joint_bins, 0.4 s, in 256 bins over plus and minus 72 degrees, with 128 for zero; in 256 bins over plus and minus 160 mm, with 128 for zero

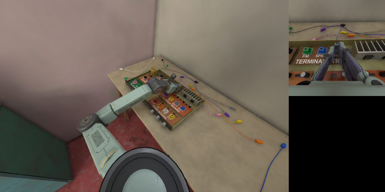R joints -53 66 86 119 122 46 -12, 771 -224 46, 53 -69 -50, -80 -59 -3, 12. Torso joints 619. Base. Camera 234 1 546, 67 0 -75, 0 -100 0

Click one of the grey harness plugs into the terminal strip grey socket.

127 128 127 129 127 128 128 57 128 128 128 128
